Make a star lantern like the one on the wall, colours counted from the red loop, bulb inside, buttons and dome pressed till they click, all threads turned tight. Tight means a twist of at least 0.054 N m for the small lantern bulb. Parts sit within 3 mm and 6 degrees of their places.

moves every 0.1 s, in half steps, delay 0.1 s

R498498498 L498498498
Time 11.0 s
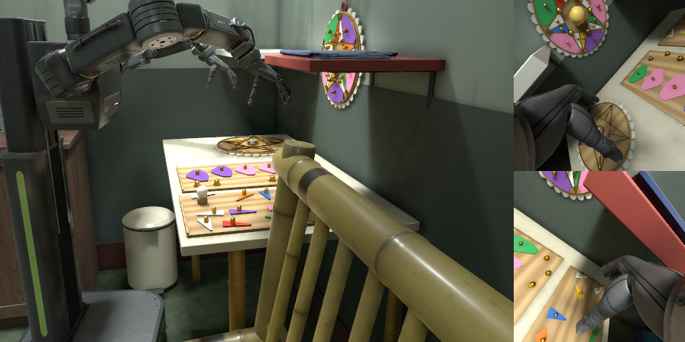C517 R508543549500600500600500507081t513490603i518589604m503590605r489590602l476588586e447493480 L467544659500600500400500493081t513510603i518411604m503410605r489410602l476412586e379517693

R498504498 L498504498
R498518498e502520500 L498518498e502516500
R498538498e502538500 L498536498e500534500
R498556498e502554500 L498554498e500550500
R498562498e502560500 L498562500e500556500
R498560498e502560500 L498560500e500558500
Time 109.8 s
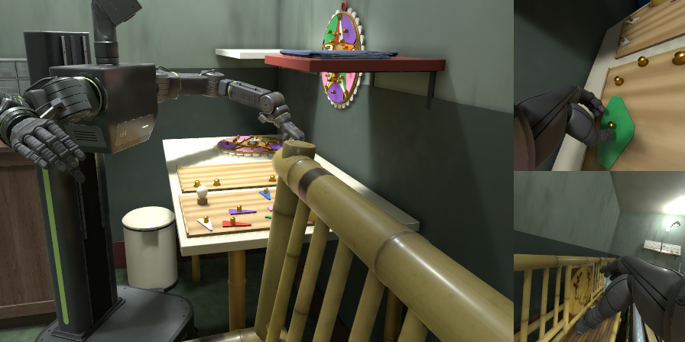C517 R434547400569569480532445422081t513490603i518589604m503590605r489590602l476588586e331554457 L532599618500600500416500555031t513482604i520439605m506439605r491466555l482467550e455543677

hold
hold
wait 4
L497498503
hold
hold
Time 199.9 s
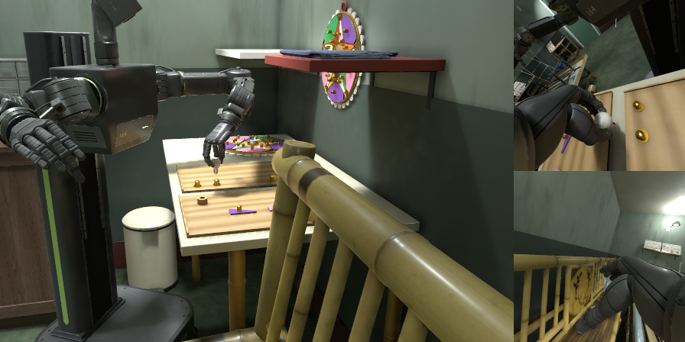C517 R434547400569569480532446422081t513490603i518589604m503590605r489590602l476588586e331555457 L470589565500600499559500581024t513481604i520445606m505445605r492466549l482466544e474539660

L529500676502420501500r499499499l500499499
L530500674502420501500
L530500674502420501500
Re500500500 L529500676502420501500e303504573
L531500676502420501500r500499499e314508547
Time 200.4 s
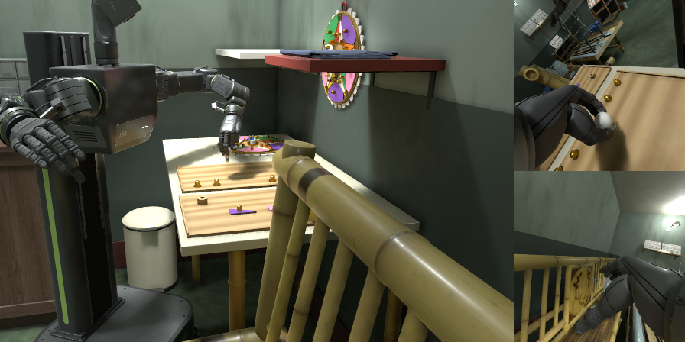C517 R434547400569569480532445423081t513490603i518589604m503590605r489590602l476588586e331555457 L476589596500600499513501599024t513481604i520445606m505445605r491466548l482465543e445539683

L531502676502420501500e329510527
L531502676502420501500e350510511
L531502676502420501500
L531500676502420501500
L531500676502420501500
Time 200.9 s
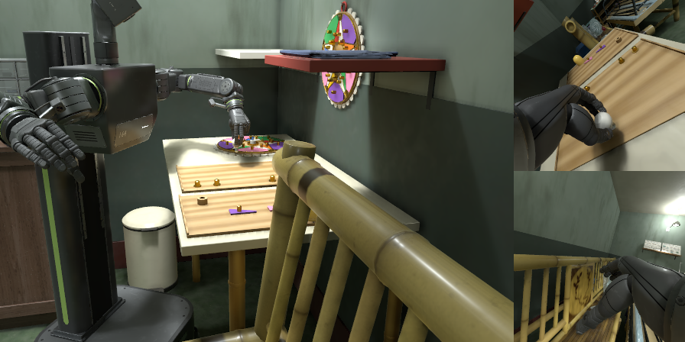C517 R434547401569569480532445423081t513490603i518589604m503590605r489590602l476588586e331555457 L483589633500600499455501589024t513481604i520445606m505445605r491465547l482465543e407540689

L531500678502420501500e434500489
L533500679502418501500e452498492
L533500679502418501500e470496494
L533500677502418501500e484494497
L531500676502420501500e496490501
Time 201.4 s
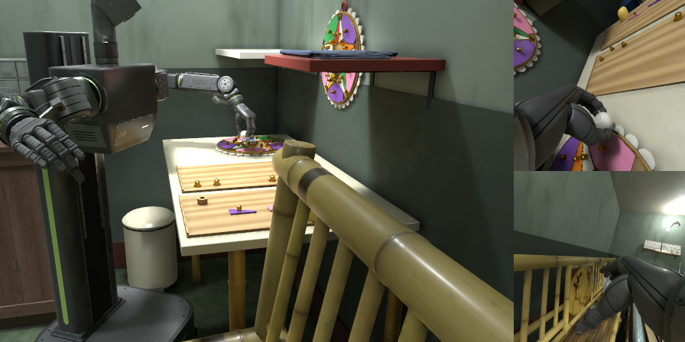C517 R434547401569569480532445423081t513490603i518589604m503590605r489590602l476588586e331555457 L489589664500600499418501557024t513481604i520445606m505445605r491465547l482465543e398540687

L532500668503424499500e509488503
L529500654504430499500e517488506
L523498621504444499500e520492505
L515500584503460499500
L508508549t502486497r500499500
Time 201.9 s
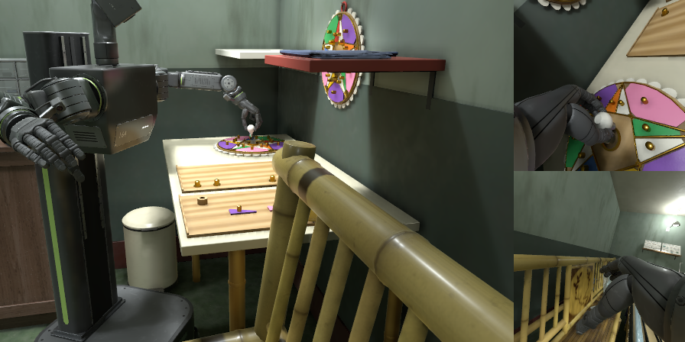C517 R434547401569569480532445423081t513490603i518589604m503590605r489590602l476588586e331555457 L495589697500600499400500508024t513481604i520445606m505445605r491465547l482465543e400538688

L504516525
L503518510502496501500
L501516503
L502512501
hold
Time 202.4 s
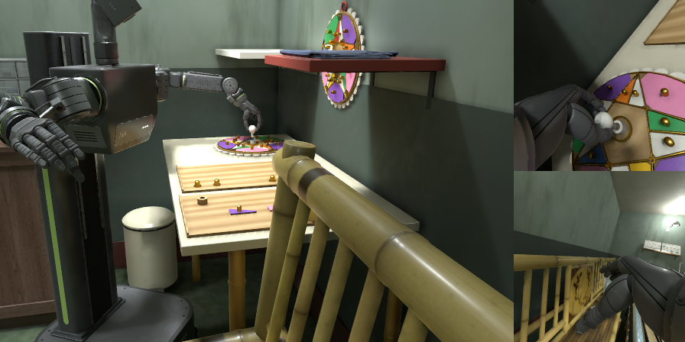C517 R434547401569569480532445423081t513490603i518589604m503590605r489590602l476588586e331555457 L496592701500600499400500502024t514481605i520445606m505445605r492464547l482465543e401539688

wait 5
L501500498
hold
hold
hold
L501506498
L501514498
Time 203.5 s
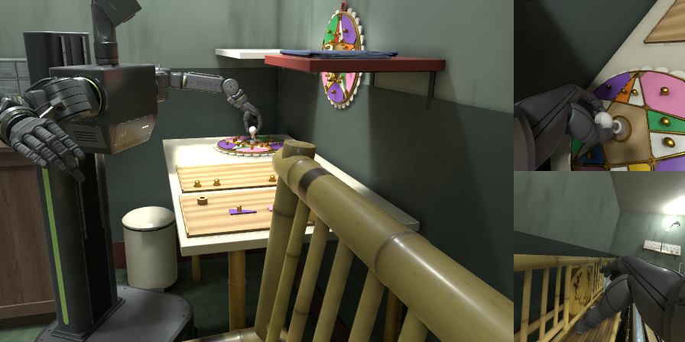C517 R434547401569569480532445423081t513490603i518589604m503590605r489590602l476588586e331555457 L496593701500600500400500501024t514481605i520445606m505445605r492464547l482465543e401539688

L501520498
L500522500499500502500
L500518500
L500514500500502500500
L500510500500518500500
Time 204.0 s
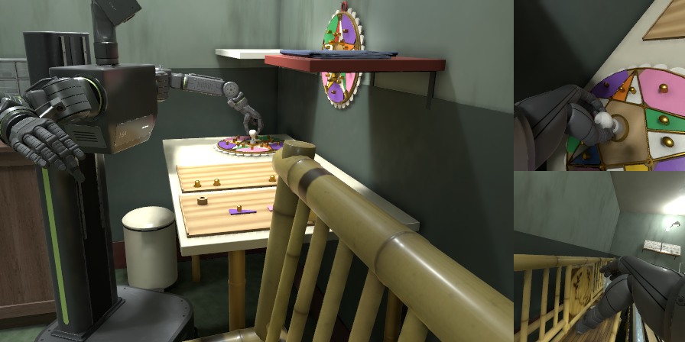C517 R434547401569569480532445423081t513490603i518589604m503590605r489590602l476588586e331555457 L496596701499600500400499501024t514481605i520445606m505445605r492464547l482465543e402539688

L498504499500538500500
L499502497500568500500
L499502497500594500500
L499502497500614500500
L498500499500624500500
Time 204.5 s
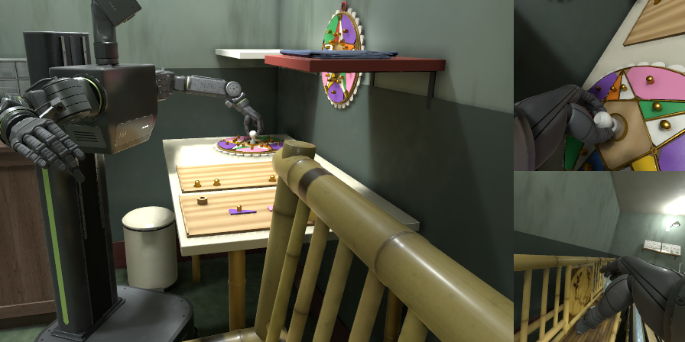C517 R434547401569569480532445422081t513490603i518589604m503590605r489590602l476588586e331555457 L496597701499600500405499531023t513480604i520445606m505444605r492464547l482465543e406543688

L498500499499612497500e594494499
L498500499499592497500
L498500499499558497500e558478499
L498500499500532500500
hold
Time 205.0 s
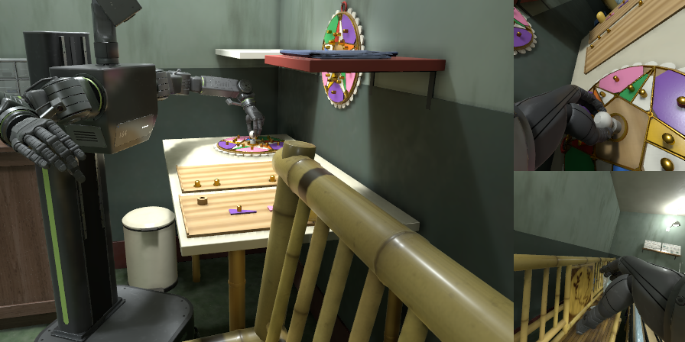C517 R434547401569569480532445423081t513490603i518589604m503590605r489590602l476588586e331555457 L496597701500600500446500584023t514480604i520444606m505444605r492464547l482465543e422542688

hold
hold
hold
Lt500490498i499506498m500505499
L498498499502496501500t500497500i500502500m500502500
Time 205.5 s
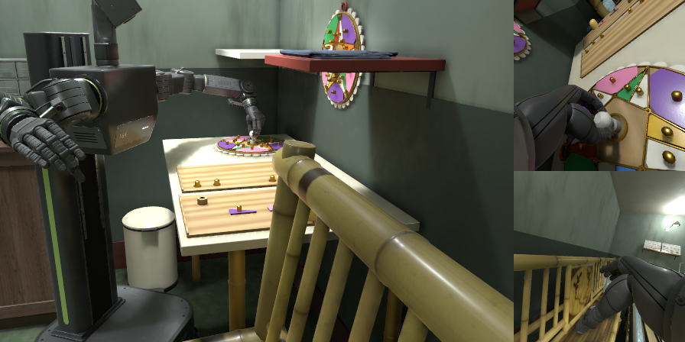C517 R434547401569569480532445423081t513490603i518589604m503590605r489590602l476588586e331555457 L496597701500600500451499587024t514481604i520445606m505444605r492464547l482465543e424541688

L500498500507478505500t500501500i500499500m500499500
L501500498515456512500t500501500i500499500e466482505
L503500499522428521500t500501500i500498500m500498500
L505500498526404528500t501502500i500498500m500498500
L506498500526390535500t500505500i500494500m500494500r500501501l500500501
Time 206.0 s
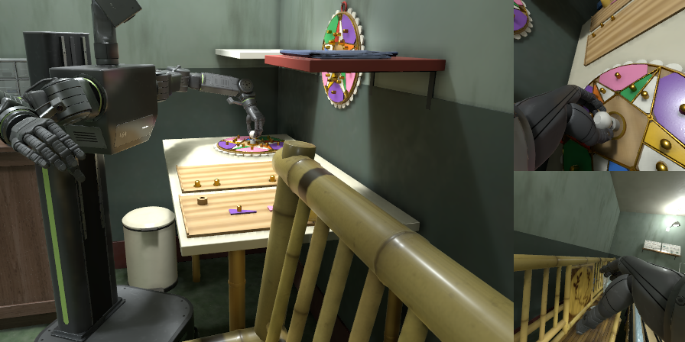C517 R434547401569569480532445423081t513490603i518589604m503590605r489590602l476588586e331555457 L496598701490599508431488572028t513482605i521442606m505442606r492464547l482465543e420539689

L508498501523382538500t500503499m500494499r500501504l500501503
L508498503515378537500t499501500m500496500r500501503
L508500503506374530500m500499500r500501505l501502504e524488498
L505500504502370518500t499499500r500501504l500500503e509494499
L502500507501368509500i499500500m500501500r500501504
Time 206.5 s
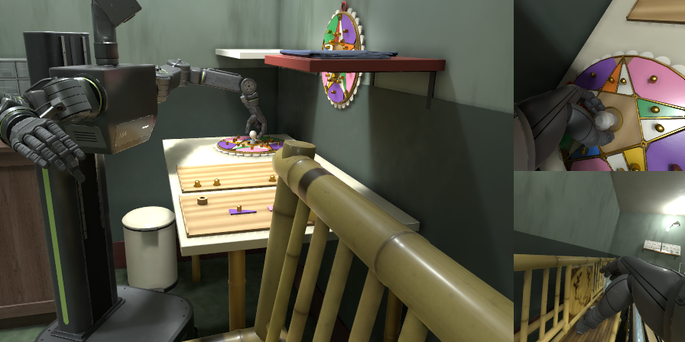C517 R434547401569569480532445423081t513490603i518589604m503590605r489590602l476588586e331555457 L496597701461592498408461499037t513485605i521437606m505436605r492466552l482467547e420533688

L497498508499366502500r500500502l500500501
L495498507500366500500l500500501
L494498506500366500500r500500501
L494500504500368500500
L494500504500384500500e510482497
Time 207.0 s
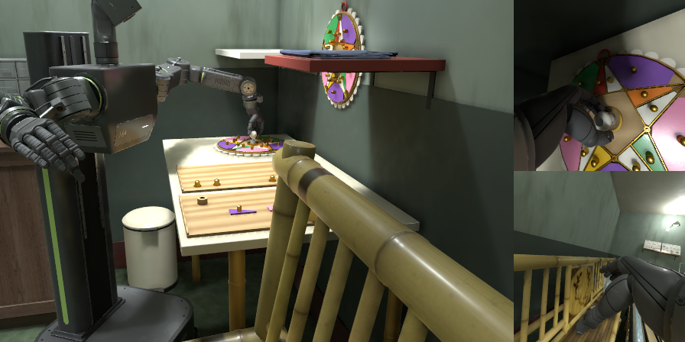C517 R434547401569569480532445423081t513490603i518589604m503590605r489590602l476588586e331555457 L496597701478591465452459423035t513485604i520437606m505437605r492466555l482466549e420531688

L497500503501404498500l501501501
L497500501502438501500
hold
L498498499500486500500
hold
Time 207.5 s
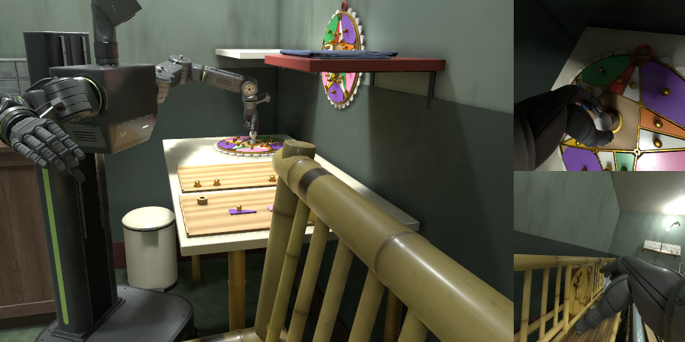C517 R434547401569569480532445423081t513490603i518589604m503590605r489590602l476588586e331555457 L496597701495591460489459409035t513485604i520437606m505437605r492466556l482467550e422529688

hold
hold
L498500499t500498500i500504500m500503500e503490499
L496500499t500495500i500506500m500505500e501486498
Li500507500m500505500
L498498499500504500500t500496500i500507499m500505500
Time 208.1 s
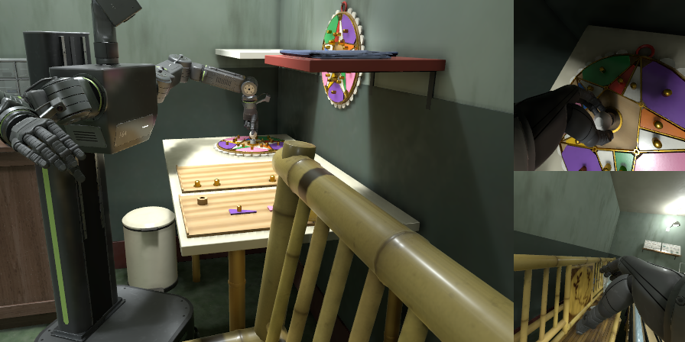C517 R434547401569569480532445423081t513490603i518589604m503590605r489590602l476588586e331555457 L496597701496591459489459409031t513483604i520440606m505439605r492466556l482467550e422528688

L501498498500526500500t500501500i500502499m500505500
L503498499500552500500t500499500i500504499m500501499
L503500497500586500500t500493499i499506499m500502499r500500499l500500499
L506498496500612500500t501488498i499508499m500504498r500500497l500500498
L505498493501630498500t501491498i499507499
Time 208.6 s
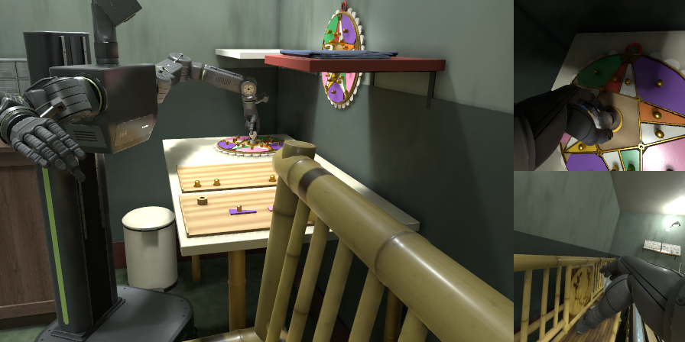C517 R434547401569569480532445423081t513490603i518589604m503590605r489590602l476588586e331555457 L496597701486591461469459414026t513481605i520442606m505442605r492466556l482467550e422527688

L505498493501638498500t501491498i499508498l501500498
L503498492501642498500t501490498m500506498r500500498l501499498
L501498490501642498500i499509498r500500498
L500498489501644498500r500500498l500500498
L500498489501644498500r500500498l500500498
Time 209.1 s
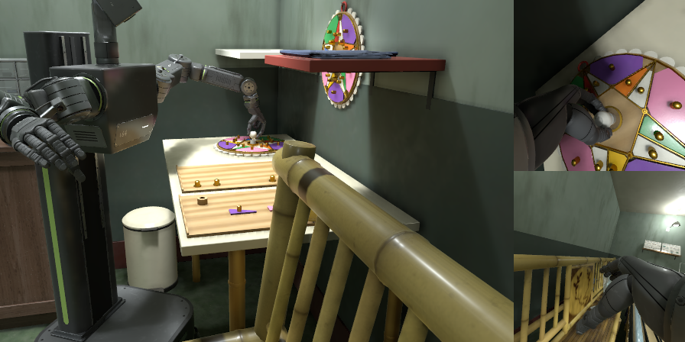C517 R434547401569569480532445423081t513490603i518589604m503590605r489590602l476588586e331555457 L496598701461591487413459473025t512480604i520443606m505442605r492466552l483466547e422529688

L497498490500644500500t502490497r500500498
L495498490500644500500
L493498491500644500500r500499498l500499498
L492498493501640498500
L491498495500624500500
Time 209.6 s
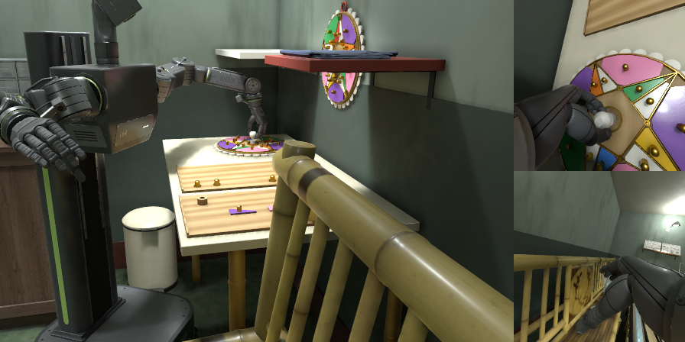C517 R434547401569569480532445423081t513490603i518589604m503590605r489590602l476588586e331555457 L496598701468591525429459557025t512480604i520443606m505443605r492466549l482466544e425532688

L493498495500602500500
L494498498500568500500t503488498i499507498r499499499l500499500
hold
hold
hold
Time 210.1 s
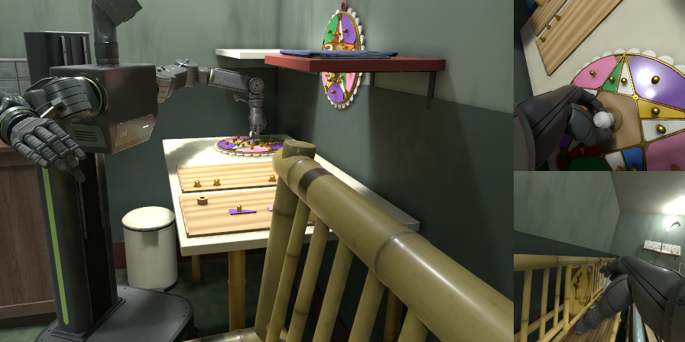C517 R434547401569569480532445423081t513490603i518589604m503590605r489590602l476588586e331555457 L496598701490591539477460589024t512480604i520444606m505443605r491465548l482465543e428533687

hold
hold
L496496499t502491498i499505498m500503499r500499499
L498496499500494500500t501497500i500502500m500501500r500499500
L500496500500474500500t500501500i500499500m500499500r500501500e496490499
L503498499500448500500t500501500i500499500m500499500r500501500
